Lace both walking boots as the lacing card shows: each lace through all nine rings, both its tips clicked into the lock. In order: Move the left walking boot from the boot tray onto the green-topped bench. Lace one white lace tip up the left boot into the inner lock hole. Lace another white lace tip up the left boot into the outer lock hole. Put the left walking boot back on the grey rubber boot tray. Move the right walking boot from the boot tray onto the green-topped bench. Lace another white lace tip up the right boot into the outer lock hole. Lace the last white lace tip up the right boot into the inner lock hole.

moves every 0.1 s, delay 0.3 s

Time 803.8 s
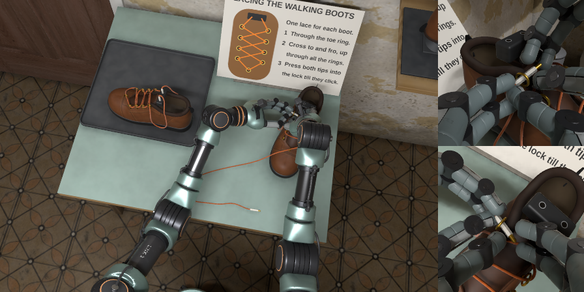C568 R563811396504581559593476527008t500487645i512512646m488512646e549795289 L556815402593531519518503402000t500504646i512495648m488500646e467821323

L500499499i500509496
Rt500504500i500496500m500496500
Ri500495500m500495500 Lt500492497i500509496
Rt500505500i500495500
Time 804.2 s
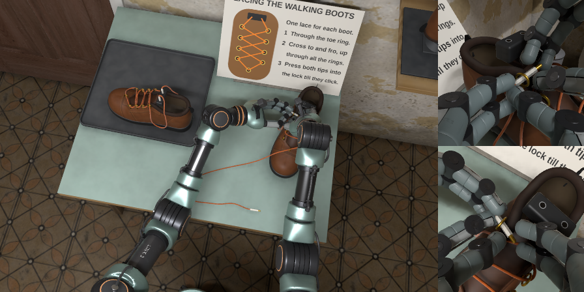C568 R563811396503581559593476527008t500487645i512512646m488512646e549795289 L556815402593531518518503402000t500504646i512495648m488500646e467820323

Rt500505500i500495500m500494500 Lt500492496
Rt500499500i500498500m500495500
Rt500499500i500500499m500495500 Lt500492496i500510496
Rm500494500
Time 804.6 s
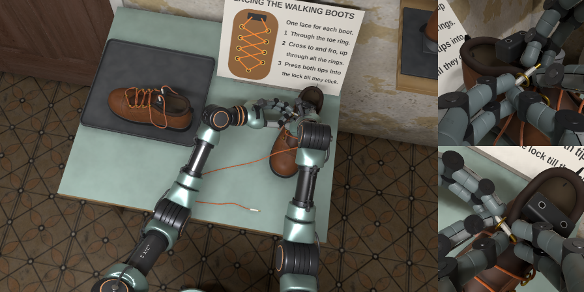C568 R563811396503581559593476527001t500491646i512508647m488509647e549795289 L556815402593531518518503402000t500504646i512496648m488500646e467820323

Rt500503499i500497499m500499499
Rt500506498i500495499m500498498
Rt500509496i500492497m500497497 Lm500505498
Ri500493497 Lt500491496
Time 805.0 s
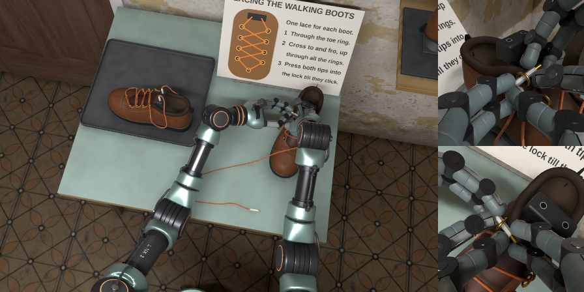C568 R563811396503581559593476527000t500490646i512508646m488503647e549795289 L556815402593531518518503402000t500504646i512496648m488500646e467820323

Rt500507497
Ri500494498
hold
Rt500503498i500497498m500501500
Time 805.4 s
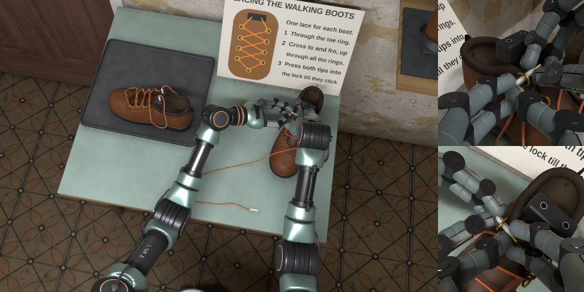C568 R563811396503581559593476527000t500492645i512506646m488501645e549795289 L556815402593531518518503402000t500504646i512496648m488501646e467821323

Rt500498499i500502499m500506501
Rt500495501i500505500m500510502
Rt500495501i500506501
Rt500496501m500506501
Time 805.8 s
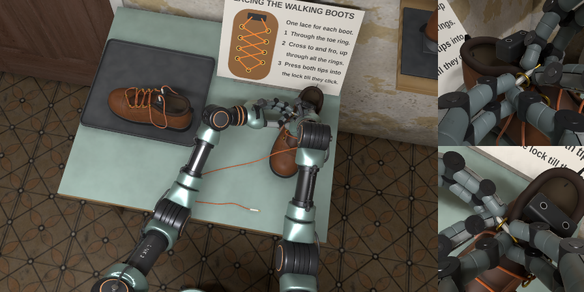C568 R563811396503581559593476527000t500492645i512506646m488502645e549795289 L556815402593531518518503402000t500504646i512496648m488501646e467821323

hold
Rm500503500
Lt500494497i500508496m500503498
Lt500496498i500507497m500502499
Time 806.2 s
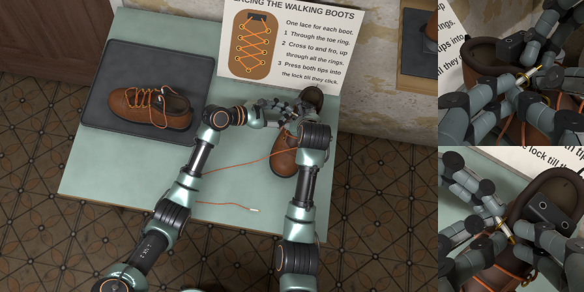C568 R563811396503581559593476527006t500487645i512511646m488510646e549795289 L556815402593531518518503402000t500504646i512496648m488501646e467820323

Rm500502501
L500499499500500499500m500502499
R500499499501500500500t500501500 L500499499498500499500
Ri500502501 L500499499496500499500
R501500499502499501500 L501498499496500498500
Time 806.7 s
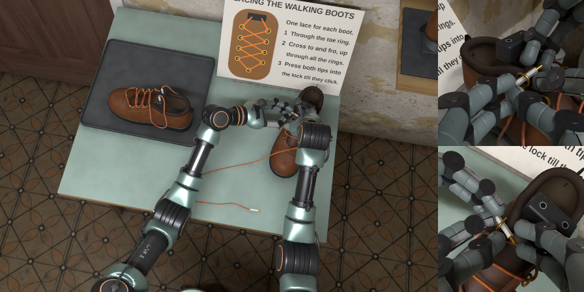C568 R563811396503581559593476527008t500486646i512511646m488512646e549795289 L556815402593531518518503402000t500504646i512496648m488500646e467821323

Ri500503501 L501499499496501498500
hold
R500500499 L500499498499500500500
hold
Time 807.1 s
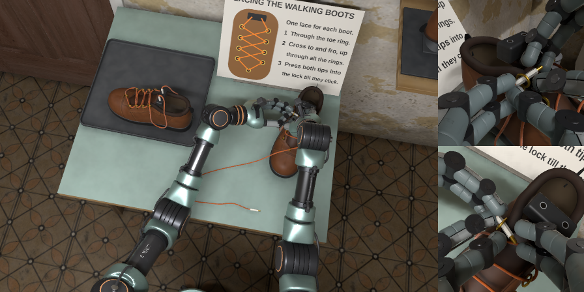C568 R563811396502580561593476527007t500487646i512511647m488512646e549797288 L556815402594530517518498402000t500504646i512496648m488500646e467820324

hold
hold
Rm500502501 L500499499499500499500
R500500499501499501500 L500500499498500498500
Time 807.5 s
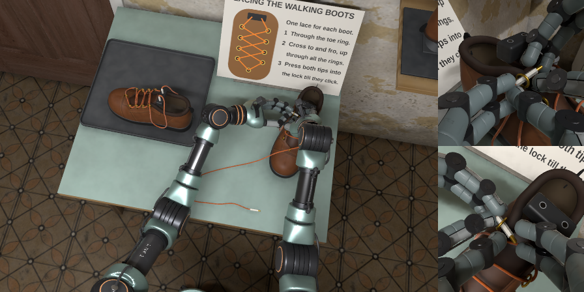C568 R563811396502579561593476527007t500487646i512512647m488512646e549797288 L556815402594530516518496402000t500504646i512496648m488500647e467820324

Ri500503500 L500500499497499497500
R501500499m500502501 L500500499497499497500
Ri500502500
hold
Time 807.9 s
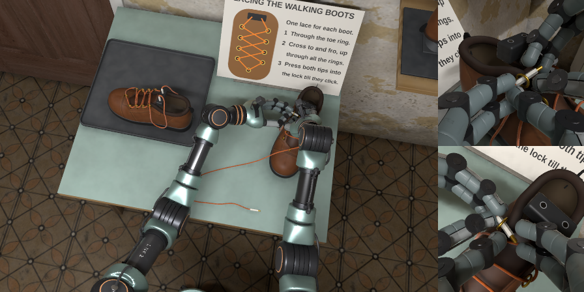C568 R563811395501579561593477528008t500487646i512513647m488512647e549798288 L556815402595528516518493402000t500504646i512496648m488500647e466820324

Ri500501501
Ri500500501
Rt500504500i500497501m500497501
Rt500505500i500495500m500496500
Rt500505500i500495500m500495500
Rt500505500i500494500m500494500
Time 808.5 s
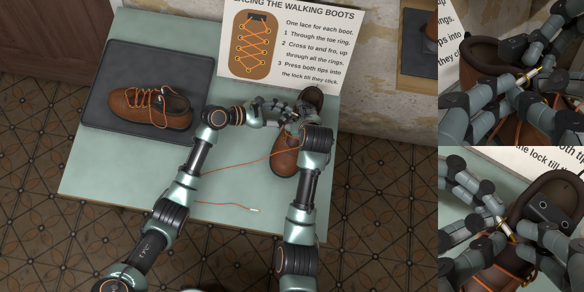C568 R563811395501579561593477528008t500487646i512513647m488512647e549798288 L556815402595527516519491402000t500504646i512496648m488499647e466820324

Rt500501500i500494500
Rt500502499i500498499m500498499
Rt500506497i500495497m500494497
Rt500510496i500493497m500492497
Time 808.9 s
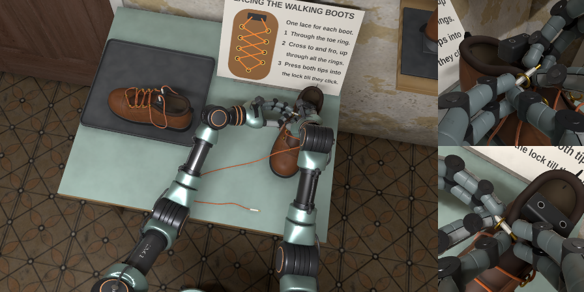C568 R564811395501579562593477528000t500492646i512509647m488509647e549797288 L556815402595527516519491402000t500504646i512496648m488499647e466820324

Rt500510496i500492497m500493497
hold
hold
hold
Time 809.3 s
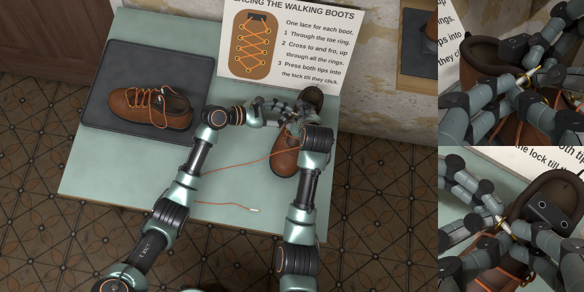C568 R563811396501579561593477528000t500493645i512508647m488504646e549798288 L556816402595527516519491402000t500504646i512496648m488499647e466820324

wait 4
R500499499499499501500 L500499500t500498498i500504497m500501499
L499500501t500503500i500499498m500495500
Rt500507497i500492497m500498499 L498500502t500507500i500495498m500491500
Rt500505498i500493497m500499500 L496500502t500508501i500494499m500491500
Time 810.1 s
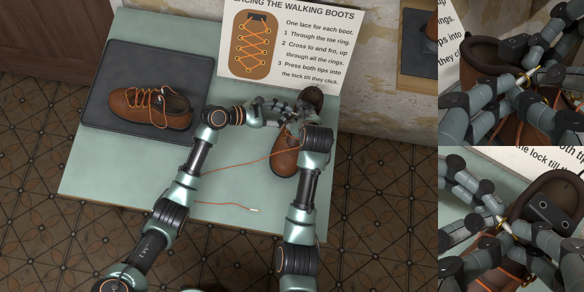C568 R563811396501579561593477528000t500494645i512509647m488503645e550797288 L556815402595527516519491402000t500504646i512496648m488499647e466820324

R500499498t500503499i500495498m500499500 L496500502t500508501i500494500
R502499497i500496498m500499500 Lt500505500i500496500
R503498495501501499500m500499500 L499500500t500501500i500499500
Lt500499500
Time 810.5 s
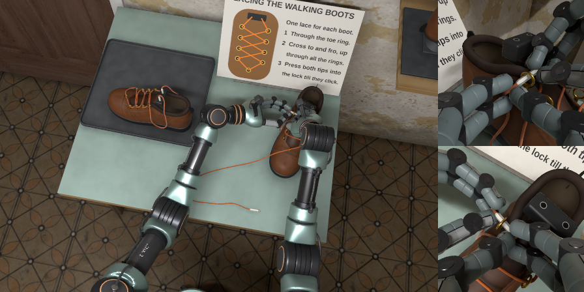C568 R563811396500580561593478529000t500495645i512507647m488504646e550797288 L555816403595527516519491402002t500510646i512491646m488492646e465820325

R501498497
hold
R501498498
hold
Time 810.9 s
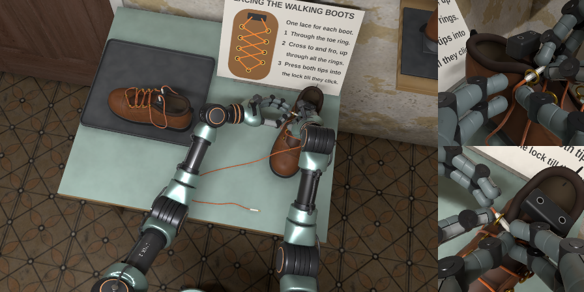C568 R564811395501579561593477528000t500495645i512507647m488504646e549798288 L555816404595527516519491402006t500512646i512489647m488490646e465819325

hold
hold
hold
hold
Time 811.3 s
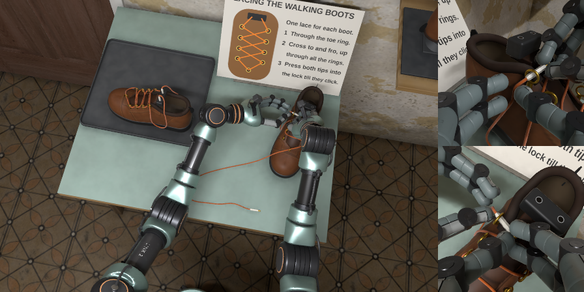C568 R564811394501579561593477528000t500495645i512507647m488504646e550798288 L554816404595527516519491402005t500512646i512489646m488490646e465819325

L500498498501503504500
L501498498503506508500
L502496499503507509500
L502498499503507509500
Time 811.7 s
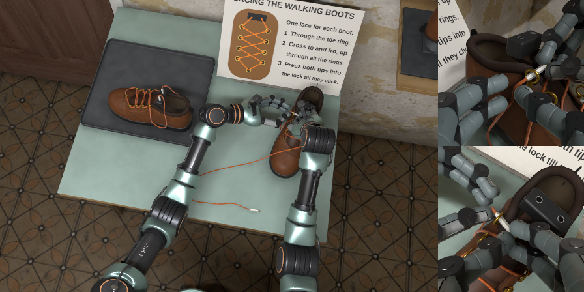C568 R564811394501579561593477528000t500495645i512507647m488504646e550798288 L554816404595527516519491402005t500512646i512489646m488490646e465819325

L502497499503508509500
L501498499503508510500
L502497498503507510500
L502498498503506509500
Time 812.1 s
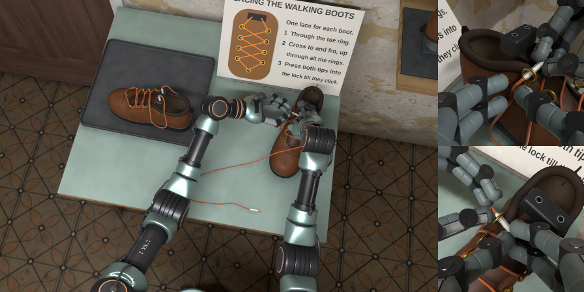C568 R564811394501579561593477528000t500495645i512507647m488504646e550798288 L555816404592538507509498400005t500512646i512489646m488489646e468810330

L501498498502504505500
L501499498501502502500
hold
hold
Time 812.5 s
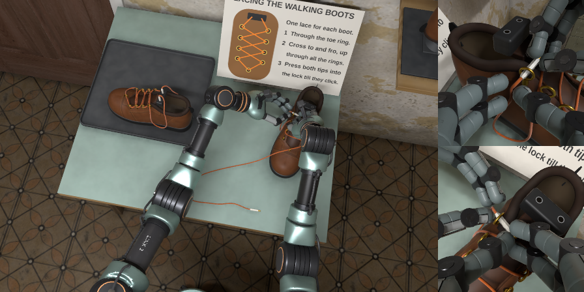C568 R564811394501579561593477528000t500495645i512507647m488504646e549798288 L555816404587548501500502400004t500510645i512489646m488489646e470802332

Lt500496500i500504500m500504500
Lt500495500i500505500m500505500
Lt500495500i500505500
Lt500495500i500505500m500505500
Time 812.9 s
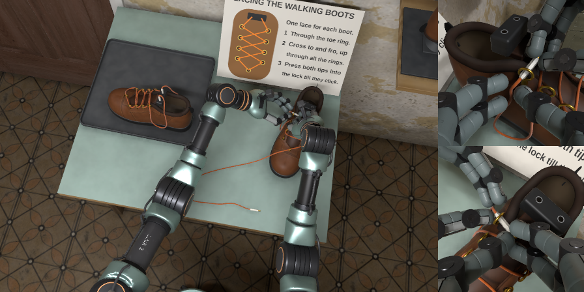C568 R564811394501579561593477528000t500495645i512507647m488504646e550798288 L556816403587550500498503400005t500511646i512489647m488490646e470800333

Lt500494500i500506500m500505500
Li500506499m500505500
Lt500496498i500504498m500502499
Lt500491496i500508497m500505498
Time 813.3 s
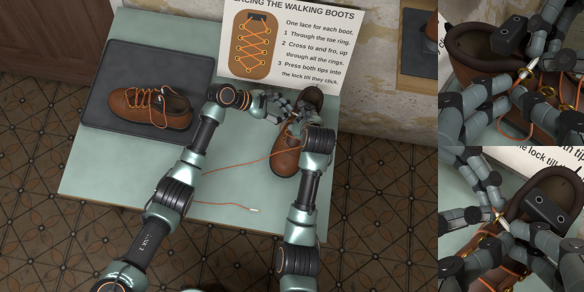C568 R564811394501579561593477528000t500495645i512507647m488504646e550798288 L556816403587550500498503400000t500507646i512493647m488495647e470800333

Lt500489495i500510496m500507497
Lt500489495
hold
hold
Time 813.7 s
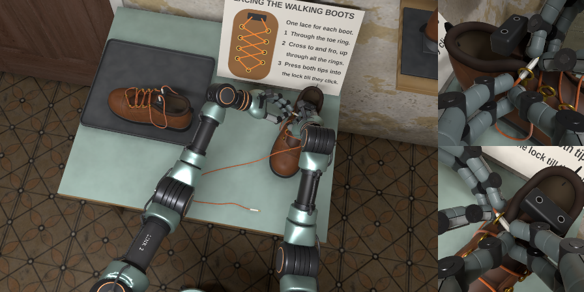C568 R564811394501579561593477528000t500495645i512507647m488504646e550798288 L556816403587550500498503400000t500505646i512495648m488498647e470800333

hold
hold
hold
hold
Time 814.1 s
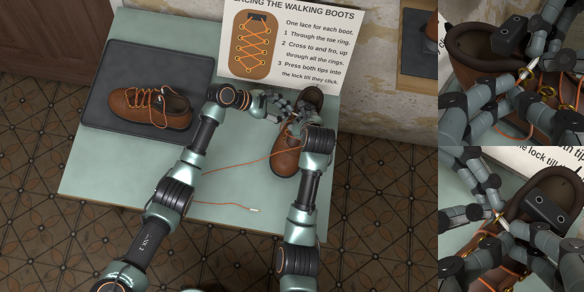C568 R564811394501579561593477528000t500495645i512507647m488504646e550798288 L556816403587550500498503400000t500504646i512495648m488498647e470800333

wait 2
Rt500502499i500498499m500499500
Rt500501500i500499500m500499500
Rt500499500i500501500m500501500
Rt500497500i500502500m500503500
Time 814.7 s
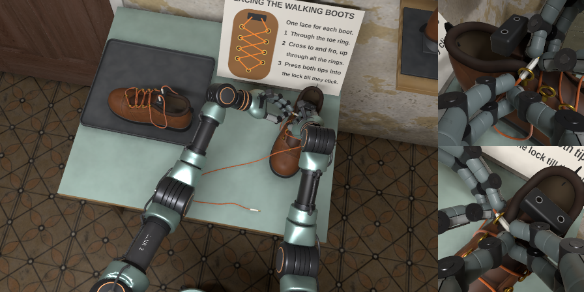C568 R564811394501579561593477528000t500495645i512507647m488504646e550798288 L556816403587550500498503400000t500504646i512495648m488498647e470800333

Rt500496500i500504500m500504500
Rt500494500i500506500m500506500
Rt500495500i500504500m500505500
Ri500501500
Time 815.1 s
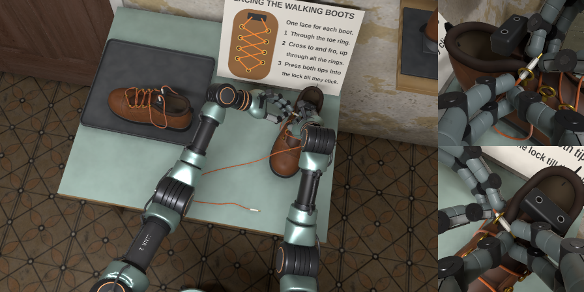C568 R564811394501579561593477528000t500493646i512509647m488505646e550798288 L556816403587550500498503400000t500504646i512495648m488498647e470800333

Rm500503501
hold
hold
hold
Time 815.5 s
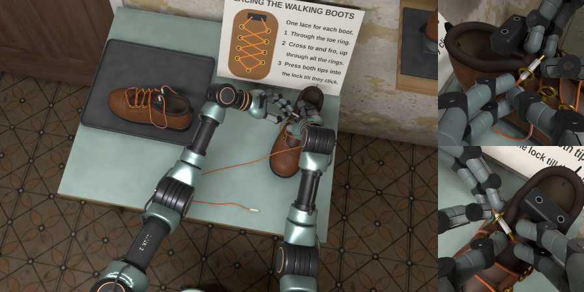C568 R564811394501579561593477528007t500487646i512513647m488510646e550798288 L556816403587550500498503400000t500504646i512495648m488498647e470800333

hold
L499499498
hold
L499500499
hold
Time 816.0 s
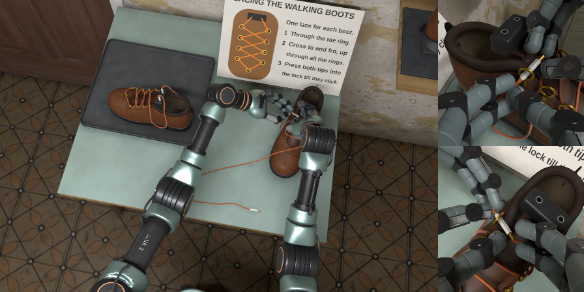C568 R564811394501579561593477528008t500487646i512512647m488512647e550798288 L556816403587550500498503400000t500504646i512495648m488498647e470800333

hold
hold
hold
R500496496 L499499499
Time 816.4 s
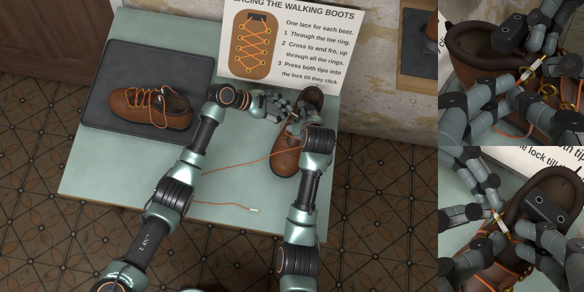C568 R564811394501579561593477528008t500487646i512512647m488512647e550798288 L556817404587550500498503400000t500504646i512495648m488498647e470800333

R501494494499499501500 L498499500
R501493493500499500500 L498499500
R501493494 L498499500
R500496495501501500500
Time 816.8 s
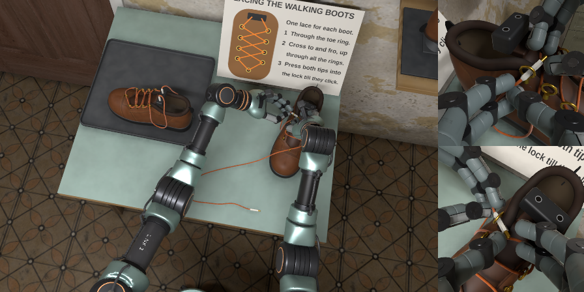C568 R564810393500579561593478529008t500487646i512512647m488512647e550799288 L555817404587550500498503400000t500504646i512495648m488498647e470800333

hold
hold
hold
hold
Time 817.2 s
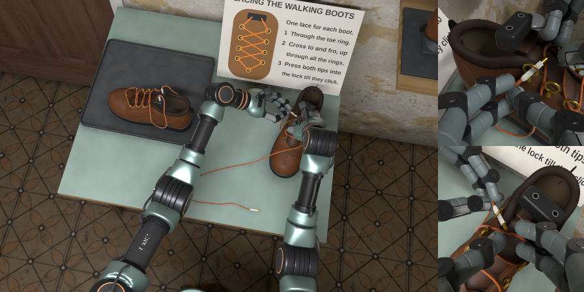C568 R565808392501579561593477528008t500487646i512512647m488512647e549800287 L555817405587550500498503400000t500504646i512495648m488498647e470799333

hold
R500498498 L500499497 B500501500
R501498497 L501499496 B501502500
R502499497 L502499496 B501503500
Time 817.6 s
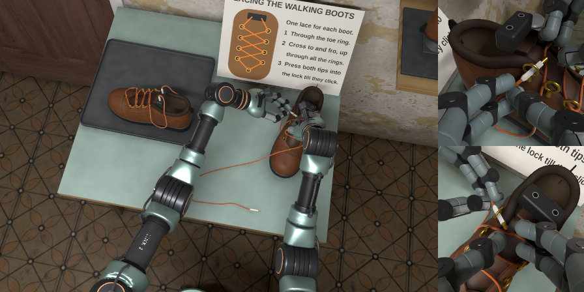C568 R565808392501579561593477528008t500487646i512512647m488512647e549800287 L555817405587550500498503400000t500504646i512495648m488498647e470799333

R503500496 L502499496 B501503500
R504499495 L503499495 B502504500
R504498494 L504498493 B503505500
R504499494 L505499493 B503506500
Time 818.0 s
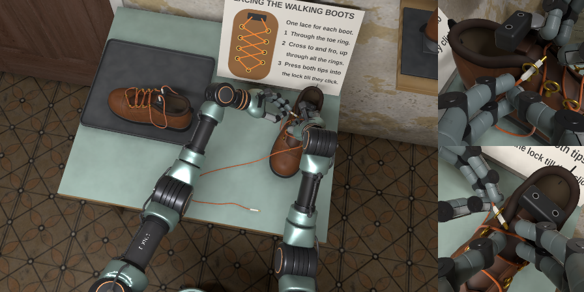C568 R565808392501579561593477528008t500487646i512512647m488512647e549801288 L555817405587550500498503400000t500504646i512495648m488498647e469800333

R505500494 L505500493 B502507500
R505499493 L505499492 B503508500
R506498492 L505497491 B503508500
R506498492 L506498492 B504508499
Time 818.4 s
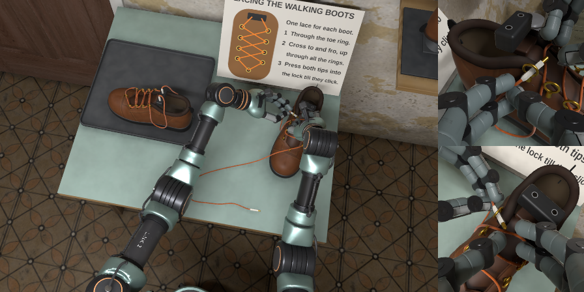C568 R565808392501579562593477528008t500487646i512512647m488512647e548802289 L555817404587550500498503400000t500504646i512495648m488498647e469802334

R507499492 L507500491 B504509499
R507499491 L507499491 B504510500
R508500491 L507499491 B504510500
R507499490 L507498490 B504510500
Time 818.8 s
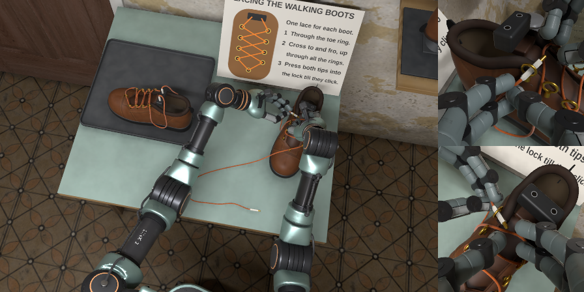C568 R565808392501579562593477528008t500487646i512512647m488512647e546805291 L555817404587550500498503400000t500504646i512495648m488498647e468805335

R508499491 L508499490 B504510500
R508499490 L508499490 B504511500
R508498490 L508498490 B504511500
R507499491 L507499491 B504510500
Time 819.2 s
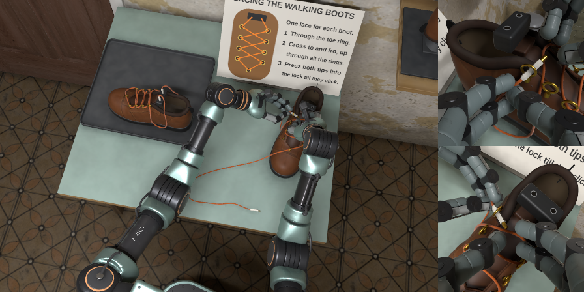C568 R565808392501579562593477528008t500487646i512512647m488512647e545807293 L555817404587550500498503400000t500504646i512495648m488498647e467807336

R507499491 L507499491 B505510500
R508499491 L508499490 B505510500
R507500492 L507499491 B504509500
R507499491 L506499491 B503509500
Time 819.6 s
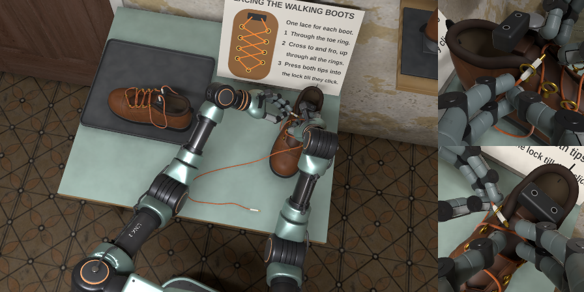C568 R565808391501579562593477528008t500487646i512512647m488512647e543810295 L555817404587550500498503400000t500504646i512495648m488498647e465809338

R507498491 L506498491 B503509499
R506498492 L506498491 B504509499
R505499494 L506499493 B504508500
R505500494 L505500494 B503507500
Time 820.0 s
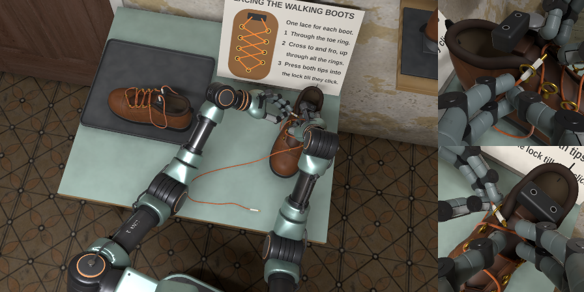C568 R565808391501579562593477528008t500487646i512512647m488512647e543811297 L555817404587550500498503400000t500504646i512495648m488498647e465811338

R505500494 L504499494 B502506500
R504498494500500499500 L504498494 B502505500
R503498495 L504498495 B502504500
R503499496 L503499496 B502504500
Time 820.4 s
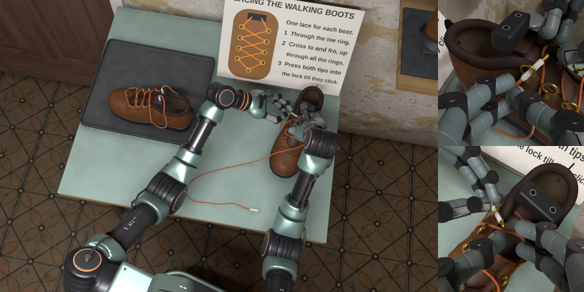C568 R566808391501579561593477528008t500487646i512512647m488512647e542813299 L556817404587550500498503400000t500504646i512495648m488498647e464812339

R502500497 B501503500
R501499497 L501499497t500492496i500508496
B500501500
Lt500491496
